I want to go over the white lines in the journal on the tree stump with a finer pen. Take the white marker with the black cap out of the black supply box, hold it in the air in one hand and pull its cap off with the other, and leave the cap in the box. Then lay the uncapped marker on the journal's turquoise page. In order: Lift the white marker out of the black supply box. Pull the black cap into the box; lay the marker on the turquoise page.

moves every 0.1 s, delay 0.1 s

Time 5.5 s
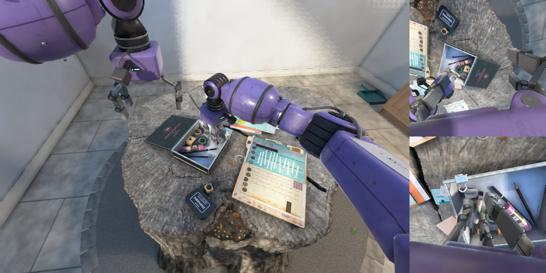C549 R509636372500600501423501437020e571571314 L464575342500600500400500490128e395524295 E494549

R500512500
R501514500499500500500
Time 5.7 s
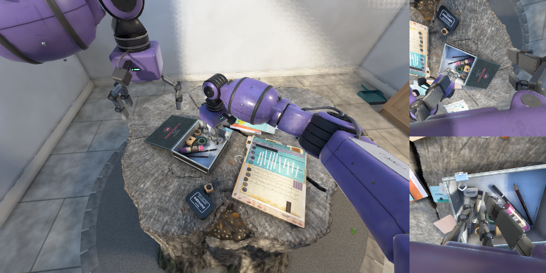C549 R509637373500600501424500435019e571572315 L464575343500600500400500490128e395524295 E494549

R501507500
R501503500
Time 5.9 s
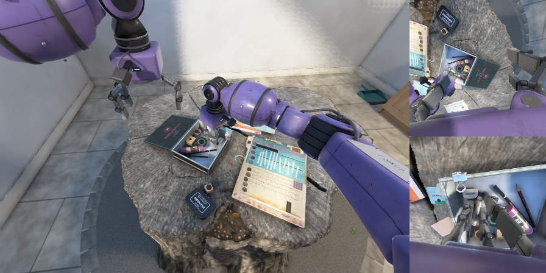C549 R509640372499600500424500435020e570573314 L464575342500600500400500490128e395524295 E494549

R501503500500500499490
R501503500500500499490
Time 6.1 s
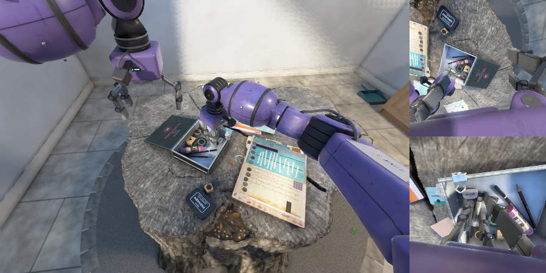C549 R509640372499600500424500435020e570573314 L464575343500600500400500490128e395524295 E494549

R501504500500500500490
hold
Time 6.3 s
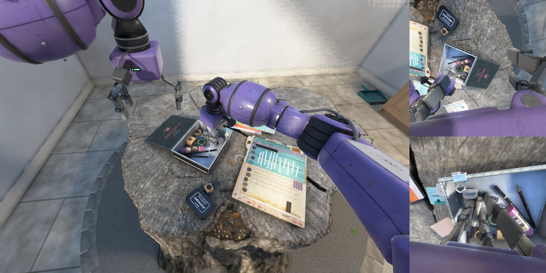C549 R509640372500600500425500434020e570573314 L464575343500600500400500490128e395524295 E494549

R501503500500501500487
hold
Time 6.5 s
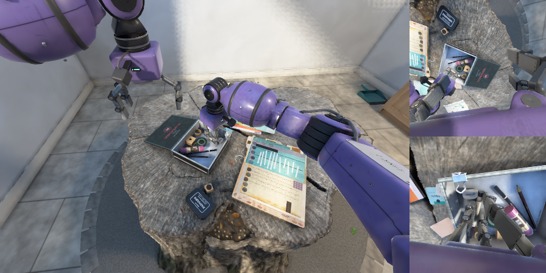C549 R509640372500600500425500434012e570573314 L464575343500600500400500490128e395524295 E494549

hold
hold
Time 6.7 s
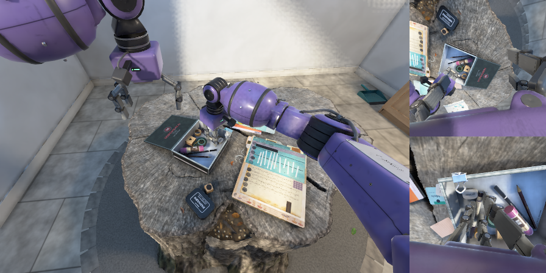C549 R509640372500600500425500434012e570573314 L464575343500600500400500490128e395524295 E494549

hold
hold
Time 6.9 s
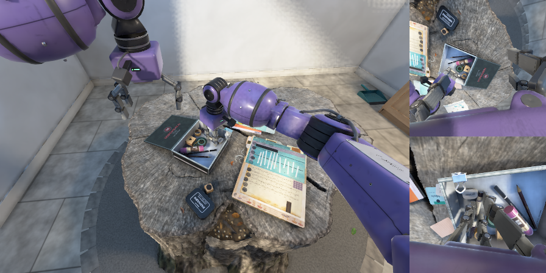C549 R509640372500600500425500434011e570573314 L464575343500600500400500490128e395524295 E494549

R501498500 L502502499500499499500
R501492499 L505503498501497497480
R501480499 L509505495503494494500
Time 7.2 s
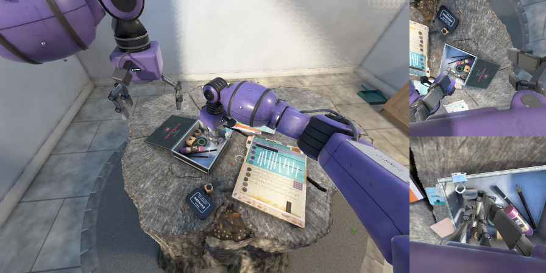C549 R509640372500600500424500435011e571573314 L465575342501600500401501489128e395525294 E494549

R502471499 L513508492504492492461
R502467498e508484504 L516511491504490491500
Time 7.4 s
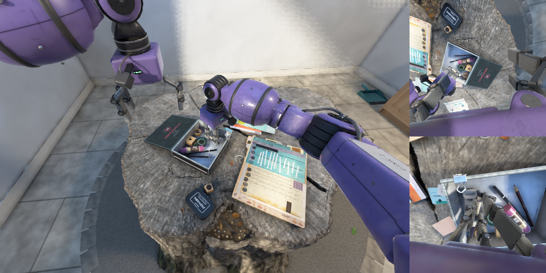C549 R509636371500600500424500435011e571572314 L466576341505600502401505485127e394525293 E494549

R503468494499500501500e510484503 L519512491504489489460
R504473481495500505500 L519511490505488488471
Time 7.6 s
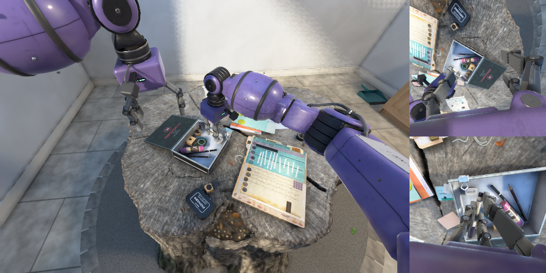C549 R510629371500600501424500435011e573568315 L470579339511599506403512478099e392527292 E494549

R505481467491500509500 L519511489505488488472
R506487459489500511500 L520512489505488488500
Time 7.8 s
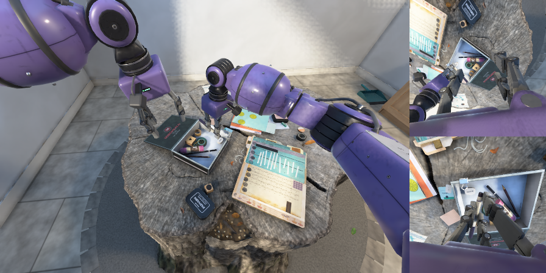C549 R511623368496600498424496435011e577566314 L474581337519598511407522470070e389529289 E494549

R507489456489500512500 L519512490505488488468
R506489455488499513500 L519512490505488488500
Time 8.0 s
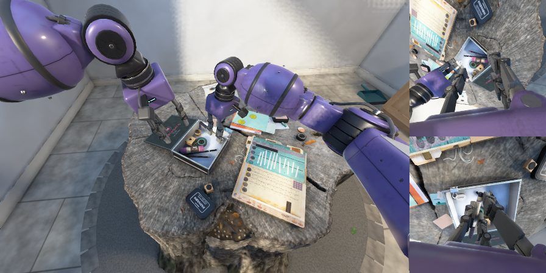C549 R512619356486598489425482436011e588568309 L480585334528594519414533461048e386533286 E494549

R506488455488499513500 L519512489505488488500
R506488455488500513500 L521514490505488488500
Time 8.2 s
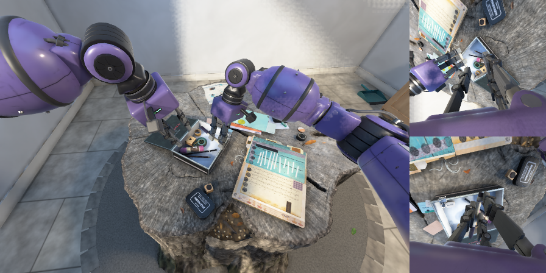C549 R513617349479596483427473437011e591569307 L483587333533591524420540456030e385534285 E494549

R506489456488500512500e529504478 L522517493505489488500
R506490462489500511500e524502480 L521522499504492491500e505521504
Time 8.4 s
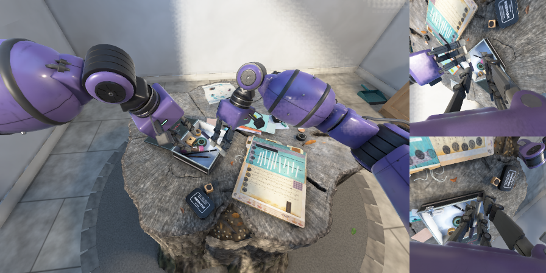C549 R515614339470592476430461440011e598571302 L487590330538587531428549450030e384538284 E494549

R504492469491500510500 L519525504502495495500
R503494478493500507500 L514521506
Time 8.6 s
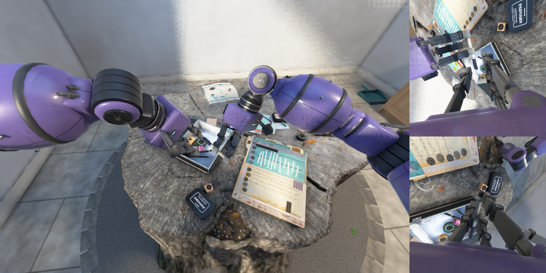C549 R516611330463587469434451443011e604571297 L492594330542583536436556447030e385542285 E494549

R502497486495499504500 L507514505500500499500
L502506503
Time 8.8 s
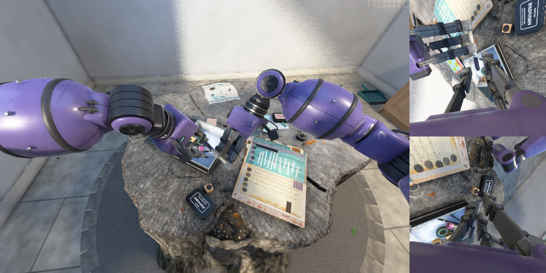C549 R517610325458583465437445446011e607572294 L495599331543582537438557446030e387547287 E494549

R500500498
hold
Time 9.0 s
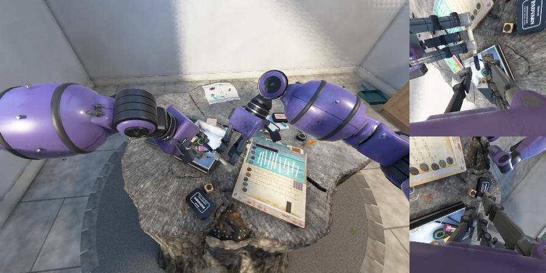C549 R517610323457582462438443446011e608572293 L496601332544582537438557447030e388548287 E494549

L500500500
L501501501
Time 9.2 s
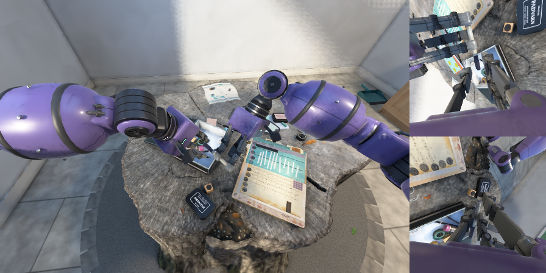C549 R517610323457582462438443446011e607572293 L496601332544582537438557447030e388548287 E494549

L503505502500499500500
L506509504
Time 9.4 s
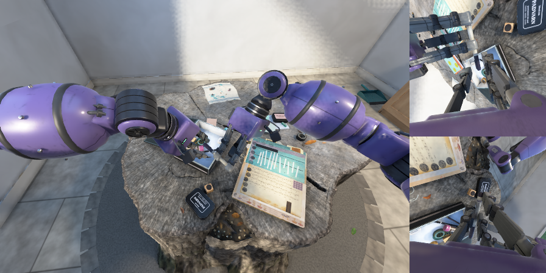C549 R517610323457582462438443446011e607572293 L497601332544582537438557447030e388548287 E494549

L509513506
L510515507
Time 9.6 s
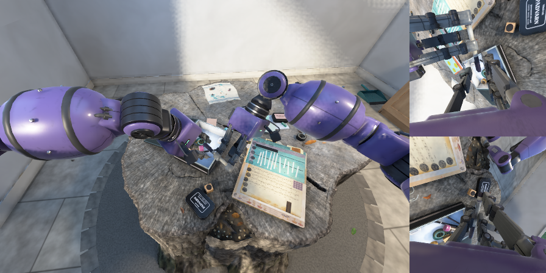C549 R517610323457582462438443446011e607572293 L498603333543582538438557446030e389550288 E494549

L508514506
L505510505
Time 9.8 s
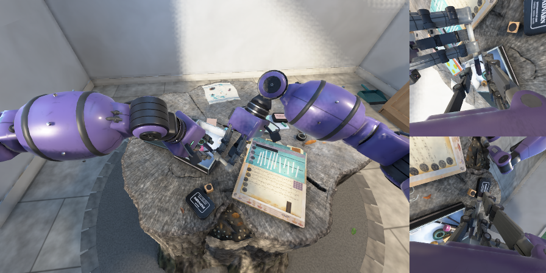C549 R517610323457582462438443446011e607572293 L500607335543582537438557446030e392553290 E494549

L503505502
hold
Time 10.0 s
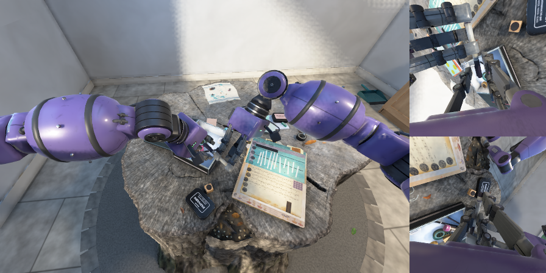C549 R517610323457582462438443446011e607572293 L501609336543582537438557446030e393555291 E494549

hold
L499500500500500500470
hold
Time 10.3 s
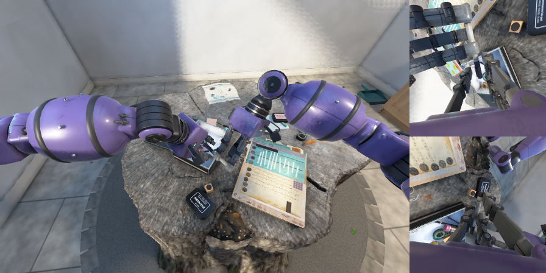C549 R517610323457582462438443446011e607572293 L501609336543582537438557446030e393555291 E494549

L500500500
hold
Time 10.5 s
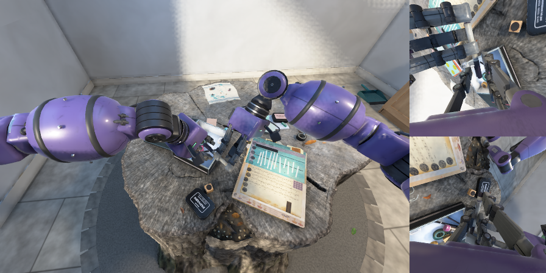C549 R517610323457582462438443446011e607572293 L501609336543582537438557446030e393555291 E494549

hold
hold
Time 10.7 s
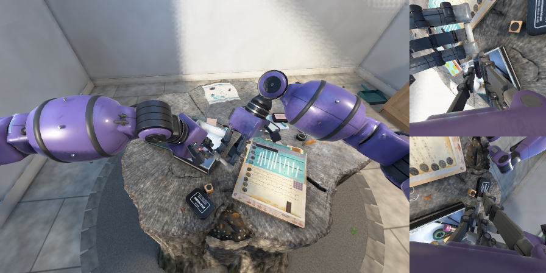C549 R517610323457582463438443446011e607572293 L501609336543582537438557446015e393555291 E494549

hold
R500500499 L500500501
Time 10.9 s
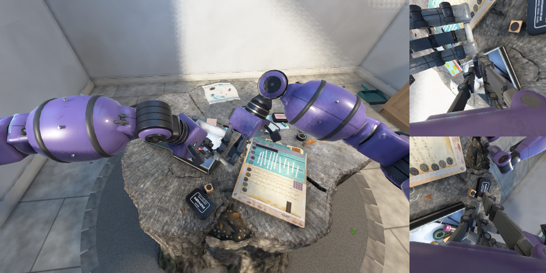C549 R517609323457582463438443446011e608572293 L501609336543582537438557446014e393555291 E494549

R501501498 L499500502
R503501496 L497499504
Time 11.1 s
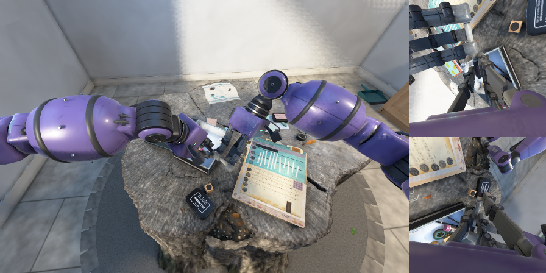C549 R517609323457582463438443447011e608572293 L501609336544582537438557446014e393555291 E494549

R505500494 L495499507e498495499
R506500493500500500500 L494499507e497494499
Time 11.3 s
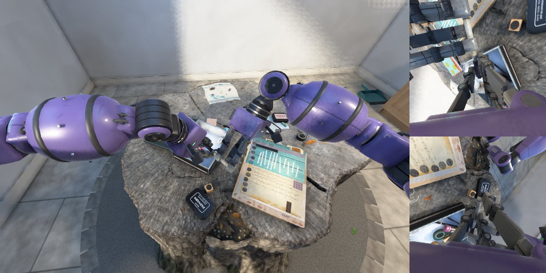C549 R518610322456582463438443446011e608572292 L501609337543582537438557446014e393555290 E494549

R506500493 L493500507e496496498
R506501493 L494501507e497498498
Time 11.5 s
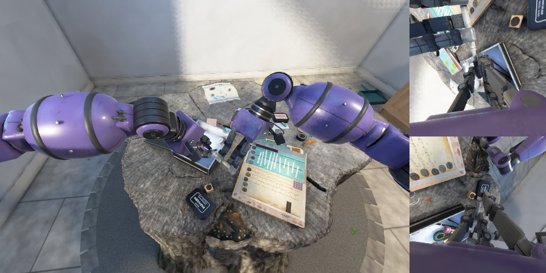C549 R519610321456582463438443446011e610571291 L499609338543582537438557446014e392553290 E494549

R505500494 L495500506
R504500495 L496500504
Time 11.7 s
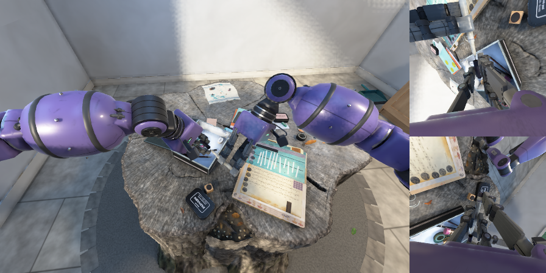C549 R520610319457582463438443446011e612571289 L498609340543582537438557446014e392553290 E494549

L497500503
R501500499
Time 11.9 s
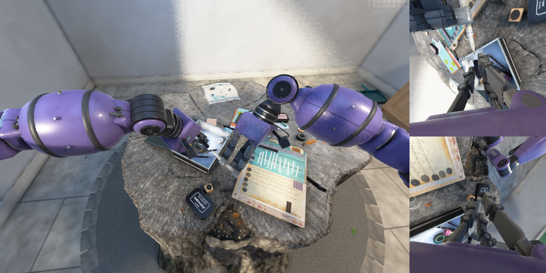C549 R521610318457582463438443446011e613570289 L497609341543582537438557446014e391552289 E494549

hold
hold
hold
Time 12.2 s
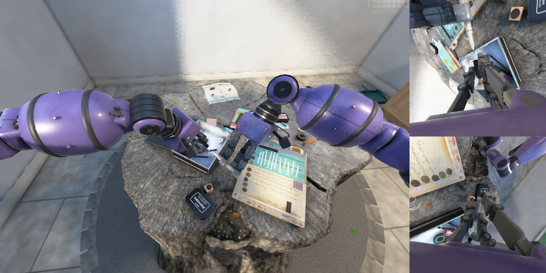C549 R521610318457582463438443446011e613570288 L497609341543582537438557446014e391552289 E494549

R503500501 L500501500499499501500
R506501502501500499500 L500503500497498503500
R510502504502500497500 L501505501495496505500
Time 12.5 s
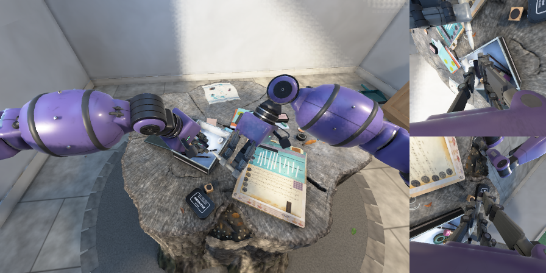C549 R522610318457582463438443446011e613570288 L497609341543582537438557445014e391552289 E494549

R515503506503500496500 L501508501493495506500
R520504509504500495500 L501510501490493508500
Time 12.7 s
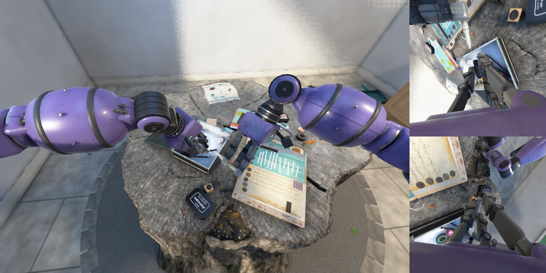C549 R524610319458583464437445446011e614569288 L497610341539585535438552442014e394552292 E494549

R525506510505500495500 L501511501489492509500
R529506511506500494500 L501511501488492510500
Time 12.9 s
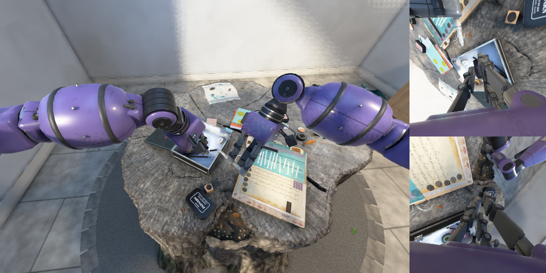C549 R528611321461586466435449444011e616567287 L497612341532590531438544435014e398552295 E494549

R531506512507500492500 L501511500488492510500
R532507512506500492500 L501511500488492510500
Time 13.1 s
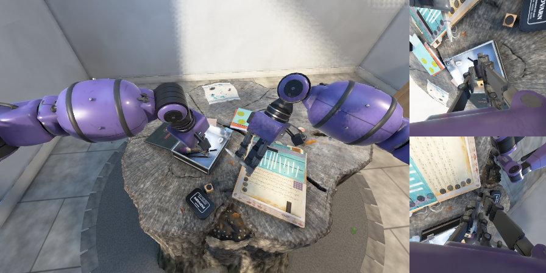C549 R535612323465589470433454442011e618565285 L497615341524594524440534428014e403552299 E494549

R532507513506500492500 L501512501489492510500
R532507513507500492500 L502511501489493510500e528497515
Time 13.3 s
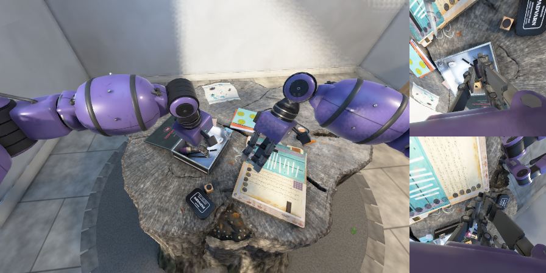C549 R542614326471592475430461440011e620562283 L498617341515597516442522421014e409553303 E494549

R532507512507500492500 L501512500490493509500
R532506512506500493500 L501516500493495507500
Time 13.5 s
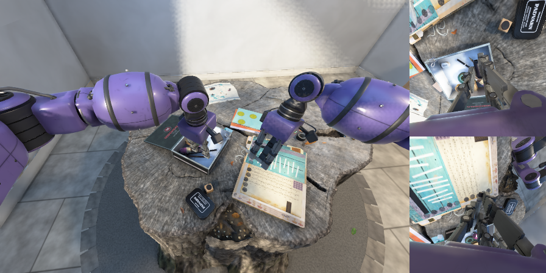C549 R549615329476595479428469438011e622559281 L498620341507599508445511417014e415552306 E494549

R532506513506500493500 L501522500495497504500
R532507513507500492500 L500526500
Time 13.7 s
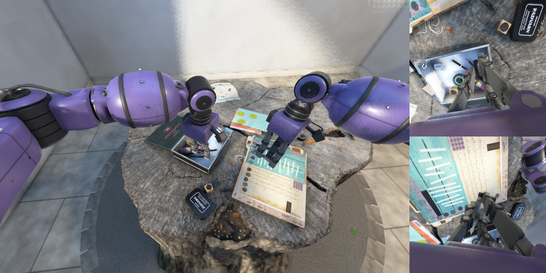C549 R556617332481597484427475437011e624557279 L498623342501600502449502414014e420553308 E494549

R532507513507500492500 L500528500
R532507512506500492500 L500525500
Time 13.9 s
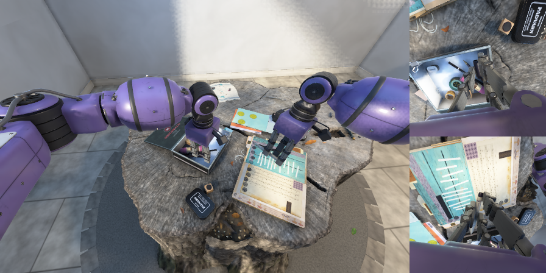C549 R563618335487599489425483436011e626554277 L498629342500600500450500413014e422556308 E494549

R530508512506500493500 L500519500
R525512510505500494500 L500513500
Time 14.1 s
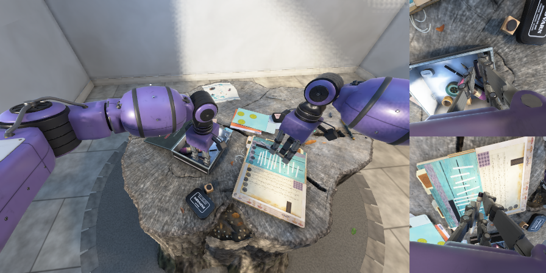C549 R570620337493600493425490435011e627552276 L498635342500600500450500414014e423560307 E494549

R520517507504500495500e502497497 L500509500500500500510
R512521504503500497500 L500505500500500500506
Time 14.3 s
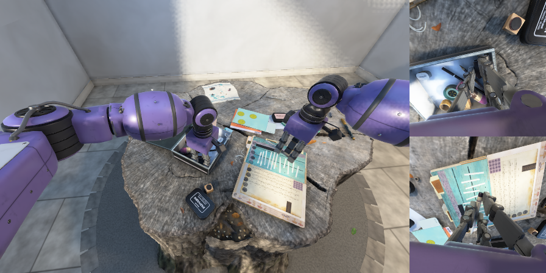C549 R576623340497600497424496435011e628551275 L498638342500600500450500413014e423561307 E494549

R505523502
R501521500
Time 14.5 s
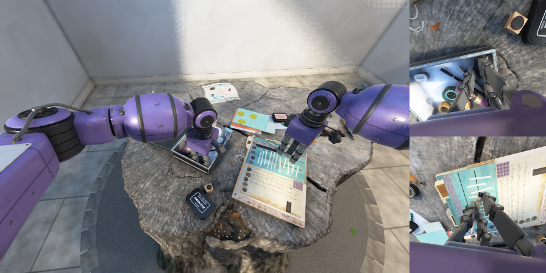C549 R579629341500600500424500435011e628553274 L498639342500600500450500413014e423562306 E494549

R500517500
R500512500
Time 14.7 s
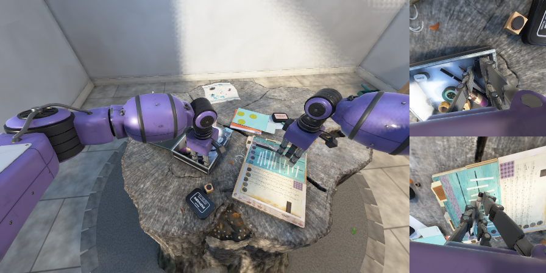C549 R579633341500600500424500435011e628555274 L498639342500600500450500413022e423562306 E494549

R499509500
R499506500
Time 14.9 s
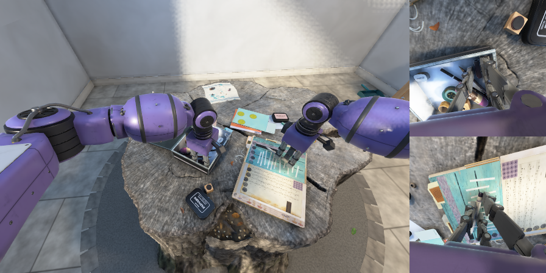C549 R580635341500600500424500435011e628556274 L498639342500600500450500413020e423562306 E494549

R500505500500500500511
hold
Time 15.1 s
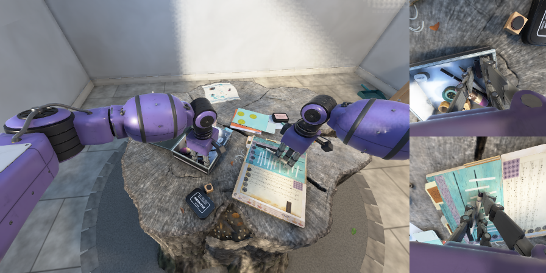C549 R579637341500600500424500435011e627557274 L498639342500600500450500413020e423562306 E494549

hold
hold
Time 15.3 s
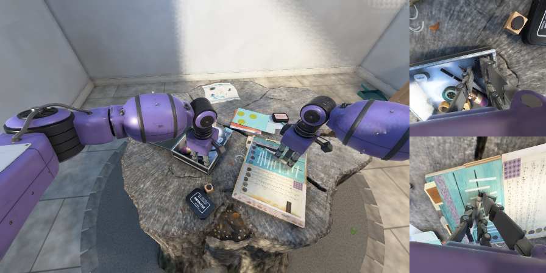C549 R579637341500600500424500435013e627557274 L498639342500600500450500413020e423562306 E494549

hold
hold
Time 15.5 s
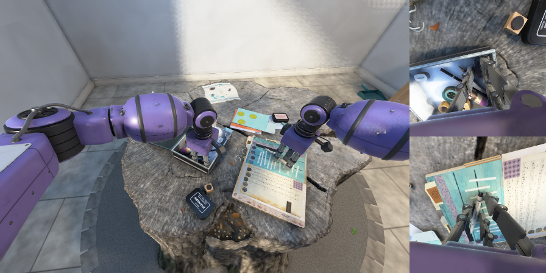C549 R579637341500600500424500435022e627557274 L498639342500600500450500413020e423562306 E494549

hold
hold
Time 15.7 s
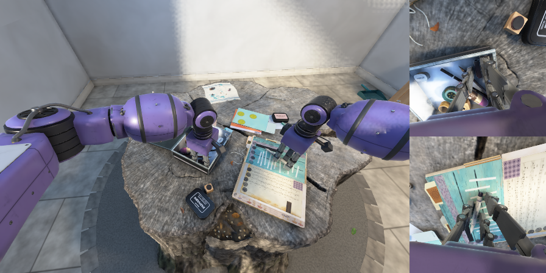C549 R579637341500600500424500435022e627557274 L498639342500600500450500413020e423562306 E494549

hold
R500497500 L500496500
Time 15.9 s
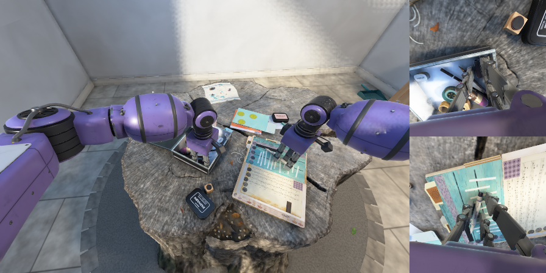C549 R579637341500600500424500435022e627557274 L498639342500600500450500413020e423562306 E494549

R500492500 L500490500
R500484500 L500481501e498487503
